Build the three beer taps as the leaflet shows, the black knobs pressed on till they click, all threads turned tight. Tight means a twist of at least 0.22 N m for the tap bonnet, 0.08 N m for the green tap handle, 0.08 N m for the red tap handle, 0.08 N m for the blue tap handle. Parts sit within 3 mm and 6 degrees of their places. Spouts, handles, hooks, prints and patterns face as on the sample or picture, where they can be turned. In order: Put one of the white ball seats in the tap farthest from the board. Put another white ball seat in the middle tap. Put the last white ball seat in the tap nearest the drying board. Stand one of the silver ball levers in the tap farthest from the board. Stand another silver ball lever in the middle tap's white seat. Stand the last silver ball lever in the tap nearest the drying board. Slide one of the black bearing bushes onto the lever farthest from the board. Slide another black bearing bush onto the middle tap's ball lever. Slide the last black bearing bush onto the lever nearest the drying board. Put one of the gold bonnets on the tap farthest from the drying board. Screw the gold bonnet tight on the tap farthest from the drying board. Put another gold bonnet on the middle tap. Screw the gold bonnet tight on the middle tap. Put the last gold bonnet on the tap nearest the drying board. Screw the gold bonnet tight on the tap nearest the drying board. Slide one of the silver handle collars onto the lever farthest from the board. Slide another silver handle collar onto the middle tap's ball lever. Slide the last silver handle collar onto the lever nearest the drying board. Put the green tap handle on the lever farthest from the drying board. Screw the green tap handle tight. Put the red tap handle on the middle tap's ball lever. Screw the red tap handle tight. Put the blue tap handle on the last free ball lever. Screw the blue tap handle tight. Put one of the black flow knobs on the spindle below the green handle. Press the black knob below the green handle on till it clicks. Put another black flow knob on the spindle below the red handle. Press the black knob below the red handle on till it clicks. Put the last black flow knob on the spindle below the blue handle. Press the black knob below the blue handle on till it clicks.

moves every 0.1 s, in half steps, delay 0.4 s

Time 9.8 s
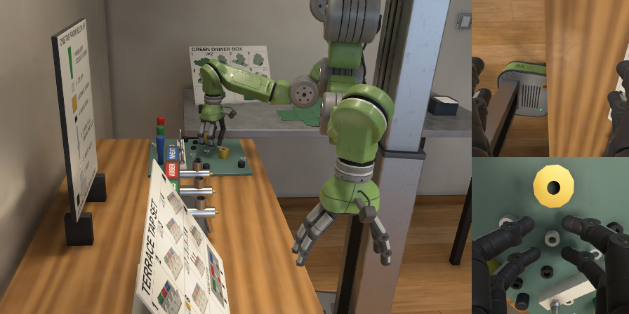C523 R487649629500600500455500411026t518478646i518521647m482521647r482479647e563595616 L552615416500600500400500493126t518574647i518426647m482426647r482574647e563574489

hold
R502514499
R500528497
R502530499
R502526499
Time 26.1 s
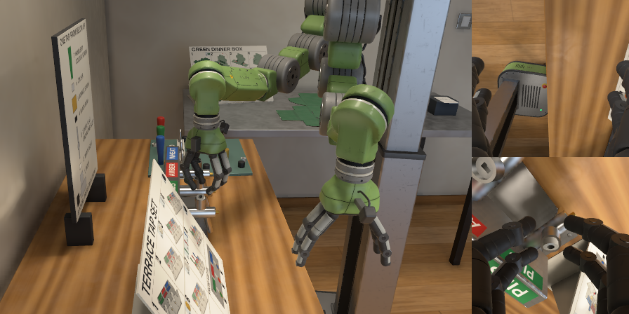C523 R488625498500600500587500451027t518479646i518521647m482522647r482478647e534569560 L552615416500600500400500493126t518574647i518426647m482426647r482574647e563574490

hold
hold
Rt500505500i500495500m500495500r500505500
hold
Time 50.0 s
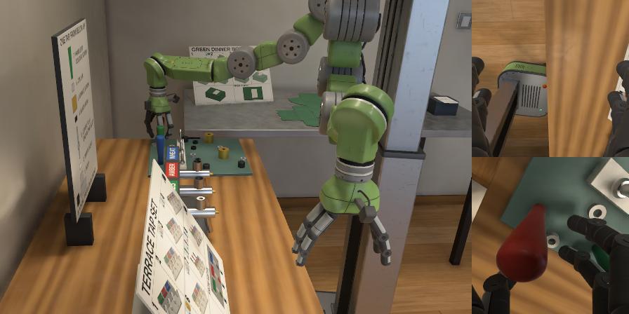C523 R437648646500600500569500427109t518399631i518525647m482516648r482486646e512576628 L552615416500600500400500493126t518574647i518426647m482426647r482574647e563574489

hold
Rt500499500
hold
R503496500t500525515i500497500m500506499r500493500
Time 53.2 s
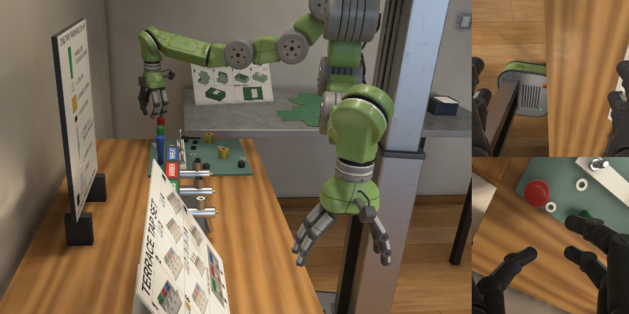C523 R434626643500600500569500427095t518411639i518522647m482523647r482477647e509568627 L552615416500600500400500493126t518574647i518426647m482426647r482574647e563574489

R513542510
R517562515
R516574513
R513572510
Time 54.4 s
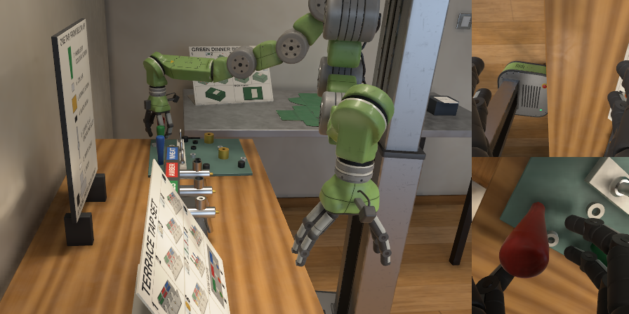C523 R437648646500600500569500427096t518411639i518522647m482523647r482477647e512576628 L552615416500600500400500493126t518574647i518426647m482426647r482574647e563574489

R501526502
R501514502
hold
R503500500
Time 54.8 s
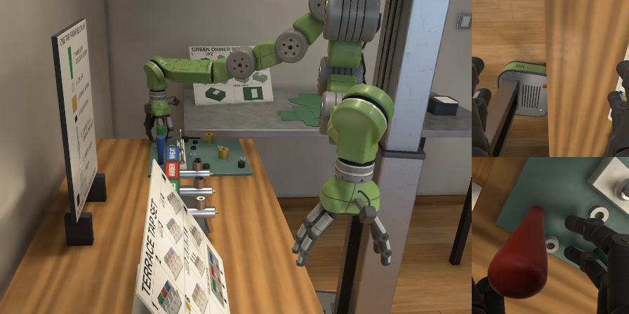C523 R437653646500600500569500427096t518411639i518522647m482523647r482477647e511576629 L552615417500600500400500493126t518574647i518426647m482426647r482574647e563574489

hold
Rt500504503r500503501
Rt500499500m500497501
Ri500501500
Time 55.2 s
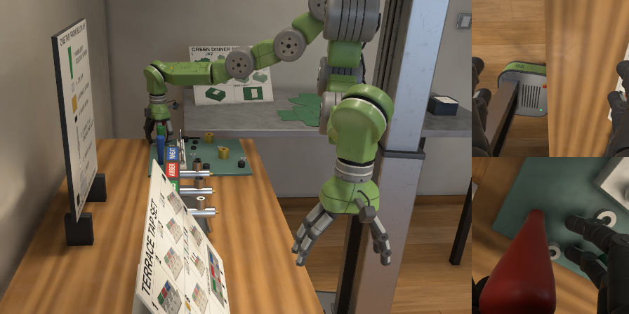C523 R437655646500600500569500427096t518411639i518522647m482523647r482477647e511576629 L552615416500600500400500493126t518574647i518426647m482426647r482574647e563574489

R503500500t500495497r500503501
Rt500496497m500495500r500504501
Rm500495499r500504500
hold
Rt500499499
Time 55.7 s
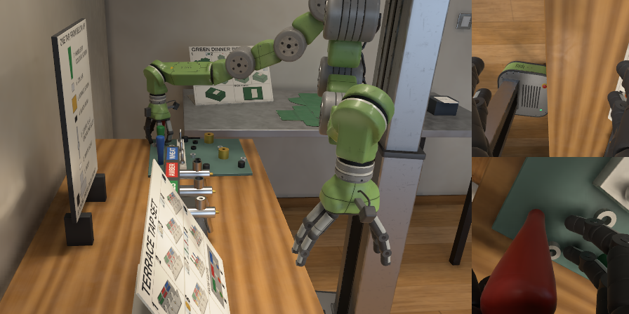C523 R437655646500600500569500427097t518410639i518523647m482521648r482478648e511576629 L552615417500600500400500493126t518574647i518426647m482426647r482574647e563574489

hold
hold
R504500499t500501501
R504494499
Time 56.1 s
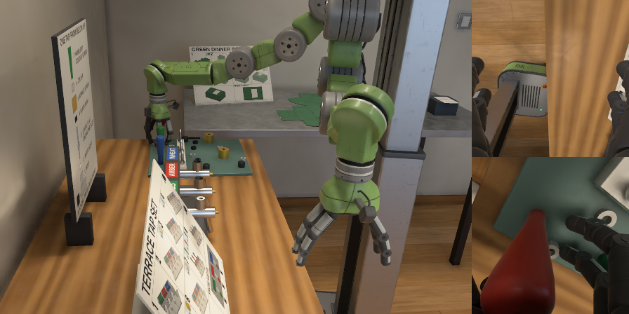C523 R437655646500600500568500427100t518406636i518523647m482516647r482479648e511576629 L552615417500600500400500493126t518574647i518426647m482426647r482574647e563574489

R504482499
R503468500t500499500
R501466502
R501472502
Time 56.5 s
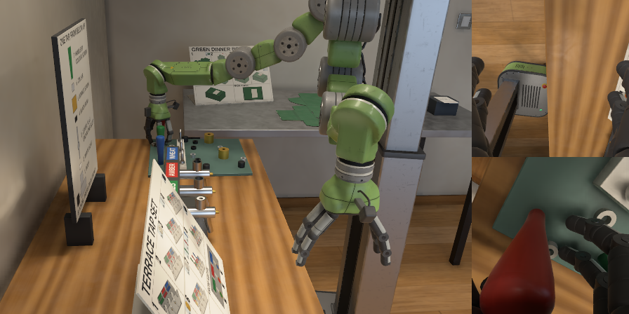C523 R437654646500600500569500427100t518407637i518523647m482516647r482481648e511576629 L552615416500600500400500493126t518574647i518426647m482426647r482574647e563574489

R503484500t500501500
hold
Rt500499500
Rt500500501
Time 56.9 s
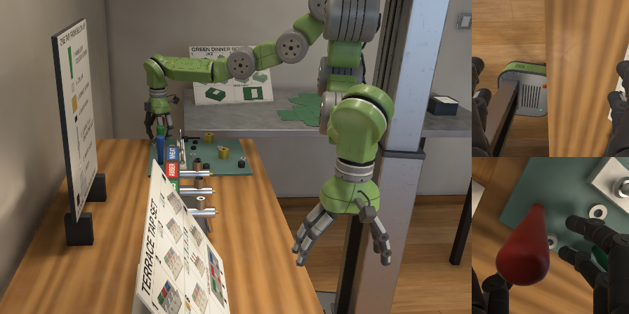C523 R437649646500600500569500427101t518406636i518523647m482516647r482482648e512576628 L552615416500600500400500493126t518574647i518426647m482426647r482574647e563574489

hold
hold
hold
hold
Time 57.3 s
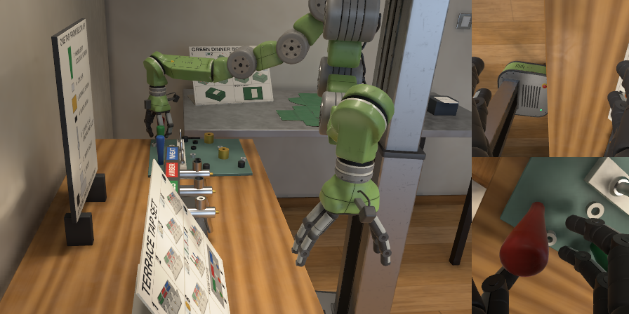C523 R437648646500600500569500427101t518406637i518523647m482516647r482482648e512576628 L552615417500600500400500493126t518574647i518426647m482426647r482574647e563574489

hold
hold
R501488502t500512507i500498500m500505500r500497499
R500474500t500526509
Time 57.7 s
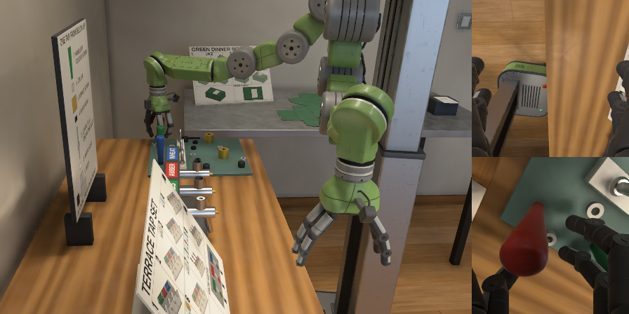C523 R437648646500600500569500427100t518407637i518523647m482516647r482482648e512576628 L552615416500600500400500493126t518574647i518426647m482426647r482574647e563574489

R498452497t500529508
R494434492
R490426487t500514500
R489430486t500513500
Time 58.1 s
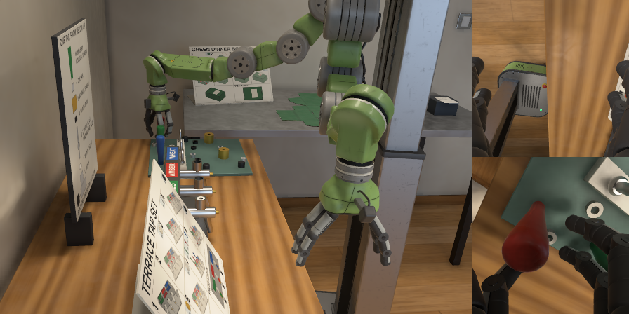C523 R437644646500600500569500427081t518425646i518522647m482520647r482480647e512575628 L552615417500600500400500493126t518574647i518426647m482426647r482574647e563574489

R490448490t500516500
R495468494t500517500
R499484498t500515500
Rt500512500
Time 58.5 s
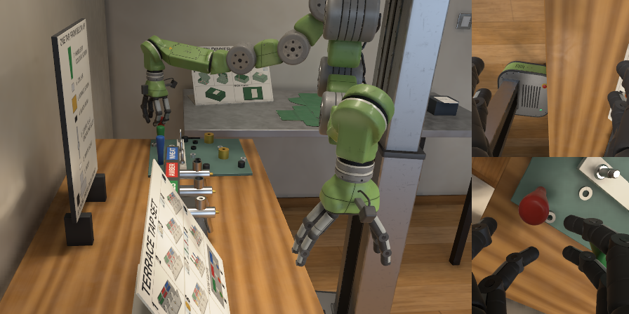C523 R435630643499600500569500427062t518443647i518521647m482521647r482479647e510570627 L552615416500600500400500493126t518574647i518426647m482426647r482574647e563574489

Rt500512500
Rt500512500
Rt500505500i500502500m500502500r500498500
Rt500472500
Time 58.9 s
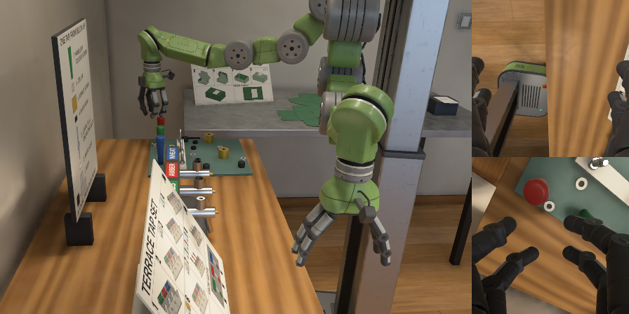C523 R433626642500600500569500427043t518462647i518521647m482521647r482479647e509568627 L552615416500600500400500493126t518574647i518426647m482426647r482574647e563574489

Rt500473501
Rt500469498
Rt500473495
Rt500477495
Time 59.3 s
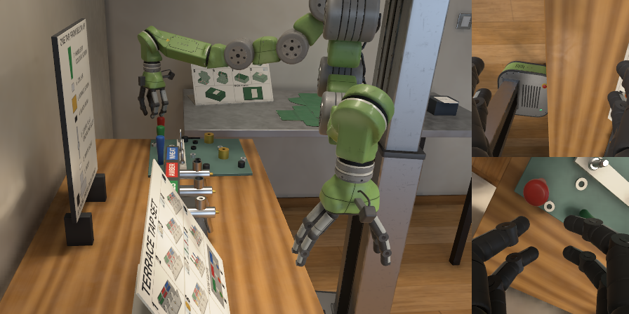C523 R434626642500600500569500427040t518466648i518522647m482522647r482478647e509568627 L552615416500600500400500493126t518574647i518426647m482426647r482574647e563574489

Rt500482495
Rt500485495
Rt500487495
Rt500488494
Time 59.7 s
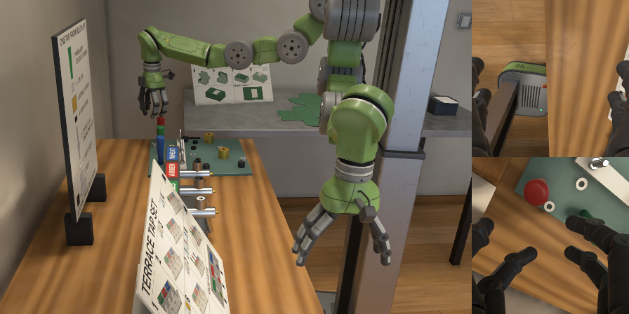C523 R434626642500600500569500427080t518427644i518523647m482523647r482477647e509568627 L552615416500600500400500493126t518574647i518426647m482426647r482574647e563574489

Rt500488493
Rt500491494
hold
Rt500500499
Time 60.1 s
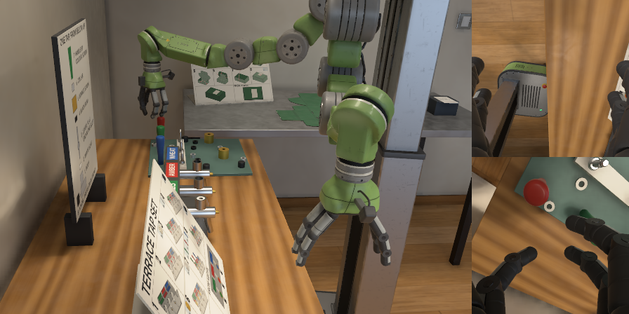C523 R434626642500600500569500427097t518410638i518523647m482523647r482477647e509568627 L552615416500600500400500493126t518574647i518426647m482426647r482574647e563574489

R504506502t500500499
R507518505t500499499
R511538511
R515558516
R515570516
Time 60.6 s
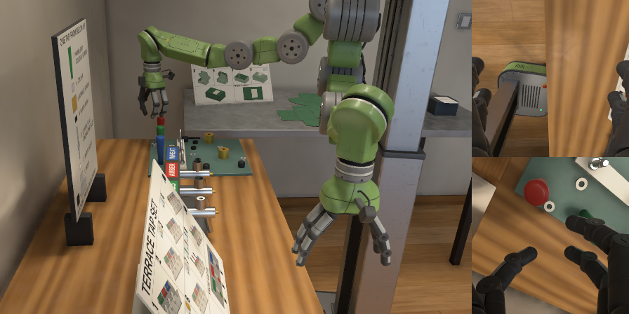C523 R434627642500600500569500427105t518402633i518523647m482523647r482477647e509568627 L552615416500600500400500493126t518574647i518426647m482426647r482574647e563574489

R513572513
R509558508
R504538505
R504518502
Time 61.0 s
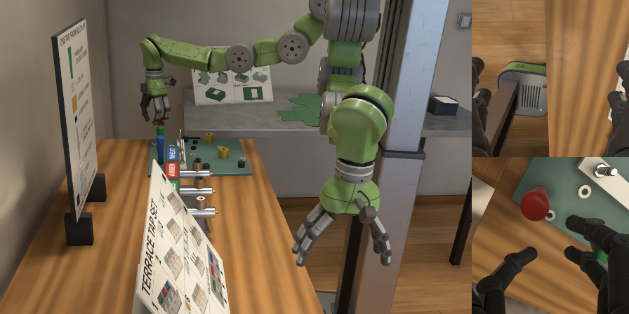C523 R436637645500600500569500427107t518400631i518523647m482523647r482477647e511573628 L552615416500600500400500493126t518574647i518426647m482426647r482574647e563574489

hold
R501498502
hold
hold
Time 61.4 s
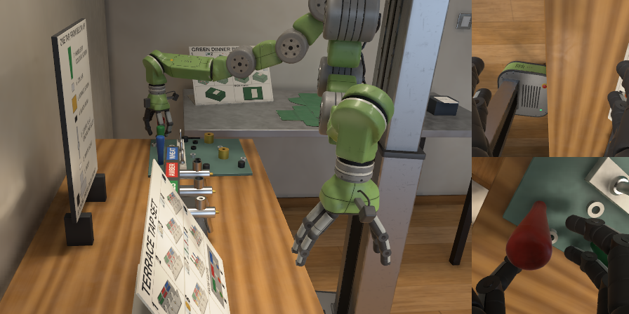C523 R437648646500600500569499427106t518400631i518523647m482523647r482477647e511576629 L552615417500600500400500493126t518574647i518426647m482426647r482574647e563574489

R501510502t500500501
R501522502
R503530500t500499499
R503530500t500497497
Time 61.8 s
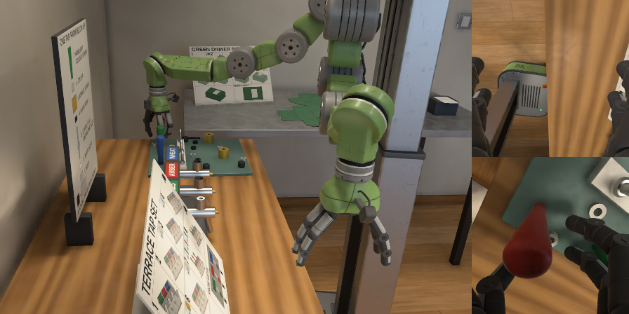C523 R437648646500600500569500427107t518400631i518523647m482523647r482477647e512576629 L552615416500600500400500493126t518574647i518426647m482426647r482574647e563574489

R502518499
R503506500t500499500
hold
Rt500499500
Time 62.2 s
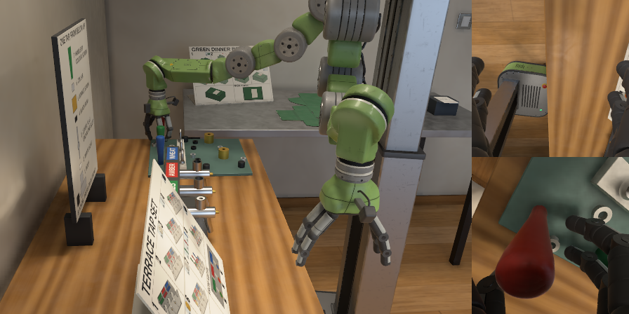C523 R437654646500600500569500427107t518400632i518523647m482523647r482477647e510576629 L552615416500600500400500493126t518574647i518426647m482426647r482574647e563574489

Rr500500499
hold
Rt500500501i500501500m500496500r500504500
Rt500498498m500497501r500503501
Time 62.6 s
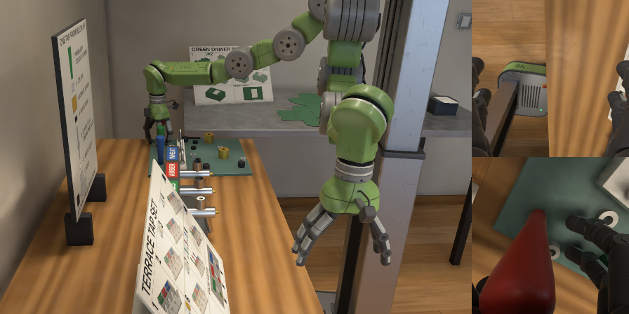C523 R437655646500600500569500427108t518399630i518523647m482523647r482477647e510576629 L552615416500600500400500493126t518574647i518426647m482426647r482574647e563574489

hold
Rt500499499r500504500
Rt500499500r500504500
Rr500505500
Rt500499499
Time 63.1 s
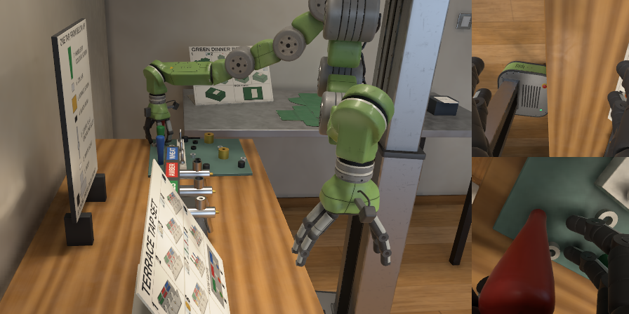C523 R437655646500600500569500427111t518397628i518524647m482522648r482480647e510576629 L552615416500600500400500493126t518574647i518426647m482426647r482574647e563574489

hold
Rt500499499
hold
hold
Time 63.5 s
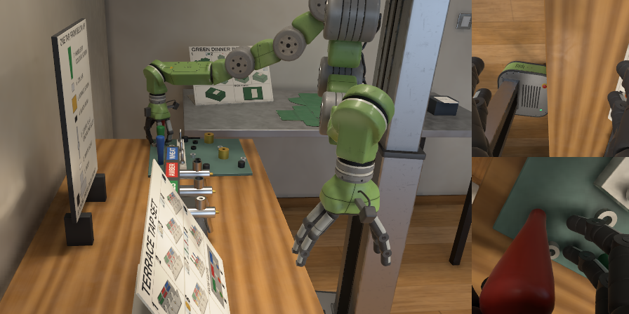C523 R437655646500600500569500427112t518395627i518524647m482521648r482484647e510576629 L552615416500600500400500493126t518574647i518426647m482426647r482574647e563574489

R501498502
R501494502
R501480502
R503468500
R503466500
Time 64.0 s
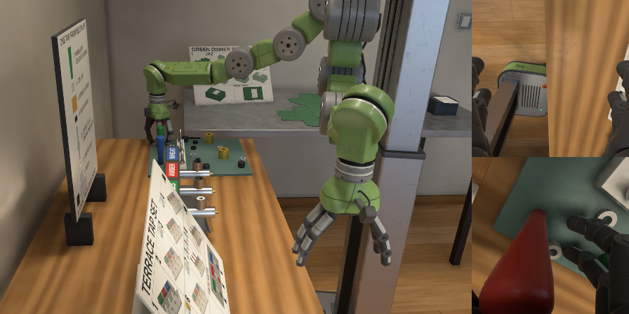C523 R437655646500600500569500427113t518395626i518524647m482521648r482485647e510576629 L552615416500600500400500493126t518574647i518426647m482426647r482574647e563574489

R503472500
R500482500
hold
hold
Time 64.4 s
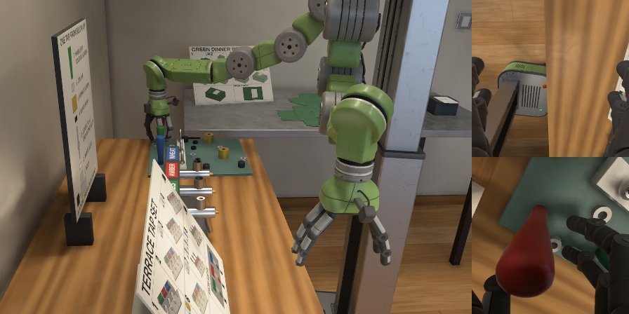C523 R437650646500600500569500427113t518394626i518524647m482520648r482485647e512576629 L552615417500600500400500493126t518574647i518426647m482426647r482574647e563574489

hold
R503488500t500522516i500497500m500501499r500493500
R502474499t500540521
R496454495500502500500t500540517i500498500
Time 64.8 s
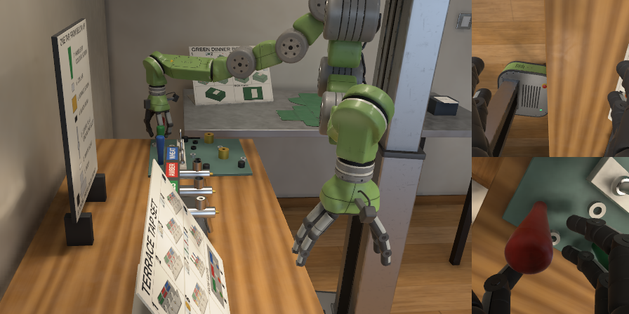C523 R437648646500600500569500427113t518394626i518524647m482520648r482485647e511575629 L552615417500600500400500493126t518574647i518426647m482426647r482574647e563574489

R493436491500504500500t500527507
R489426489500506500500t500516501
R489430489500506500500t500515500
R493446491500504500500t500517500
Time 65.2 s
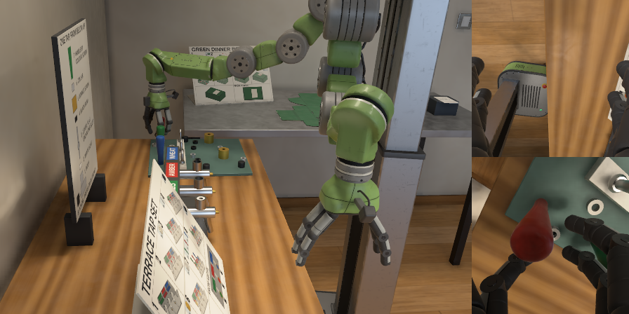C523 R436642646500600500568500427077t518429646i518522647m482521647r482480647e511574628 L552615417500600500400500493126t518574647i518426647m482426647r482574647e563574489

R496468495t500517500
R499486498499502498500t500514500
Rt500512500
Rt500512500
